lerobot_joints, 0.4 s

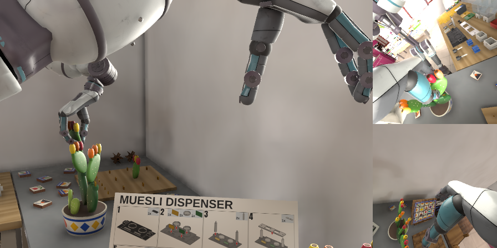R joints 71 69 -32 92 47 -91 42, 697 -652 559, 8 -6 -99, 80 -59 10, 119, tips 21 -14 152, 30 130 154, 6 130 155. L joints 108 61 -114 107 122 -86 -123, 494 307 278, 7 -7 -100, 94 34 5, 9, tips 22 -43 153, 34 -74 154, 9 -72 154. Torso joints 558. Camera 363 -1115 629, 34 92 -21, 94 -35 1
{"right_j1.pos": 70.7, "right_j2.pos": 68.5, "right_j3.pos": -31.6, "right_j4.pos": 91.8, "right_j5.pos": 46.9, "right_j6.pos": -91.2, "right_j7.pos": 42.0, "right_grip.pos": 100, "right_thumb_x.pos": 21.3, "right_thumb_y.pos": -13.6, "right_thumb_z.pos": 151.9, "right_index_x.pos": 29.9, "right_index_y.pos": 129.6, "right_index_z.pos": 153.6, "right_middle_x.pos": 5.7, "right_middle_y.pos": 130.3, "right_middle_z.pos": 154.5, "left_j1.pos": 107.7, "left_j2.pos": 61.4, "left_j3.pos": -113.7, "left_j4.pos": 107.2, "left_j5.pos": 121.9, "left_j6.pos": -86.0, "left_j7.pos": -123.0, "left_grip.pos": 8, "left_thumb_x.pos": 21.7, "left_thumb_y.pos": -42.9, "left_thumb_z.pos": 153.0, "left_index_x.pos": 33.8, "left_index_y.pos": -73.6, "left_index_z.pos": 154.5, "left_middle_x.pos": 8.9, "left_middle_y.pos": -71.8, "left_middle_z.pos": 154.3, "t1.pos": 558.0}

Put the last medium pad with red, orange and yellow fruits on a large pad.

{"right_j1.pos": 70.8, "right_j2.pos": 68.6, "right_j3.pos": -31.5, "right_j4.pos": 91.9, "right_j5.pos": 47.0, "right_j6.pos": -91.2, "right_j7.pos": 42.1, "right_grip.pos": 100, "right_thumb_x.pos": 21.2, "right_thumb_y.pos": -13.5, "right_thumb_z.pos": 151.9, "right_index_x.pos": 30.0, "right_index_y.pos": 129.5, "right_index_z.pos": 153.6, "right_middle_x.pos": 5.7, "right_middle_y.pos": 130.2, "right_middle_z.pos": 154.5, "left_j1.pos": 106.2, "left_j2.pos": 58.4, "left_j3.pos": -114.2, "left_j4.pos": 106.6, "left_j5.pos": 118.5, "left_j6.pos": -89.0, "left_j7.pos": -130.3, "left_grip.pos": 0, "left_thumb_x.pos": 23.2, "left_thumb_y.pos": -53.2, "left_thumb_z.pos": 150.3, "left_index_x.pos": 32.9, "left_index_y.pos": -68.0, "left_index_z.pos": 152.6, "left_middle_x.pos": 8.5, "left_middle_y.pos": -66.8, "left_middle_z.pos": 152.2, "t1.pos": 557.7}
